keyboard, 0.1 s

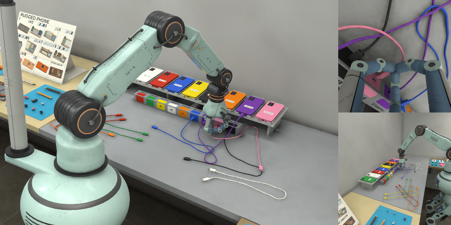R 171 999 1463, -6 100 -4, -100 -5 8, 1, tips 0 -7 133, 9 5 130, -7 5 133. Base. Camera 1019, 0 53 85, 100 0 0

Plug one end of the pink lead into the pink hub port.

> r1 j1 x1
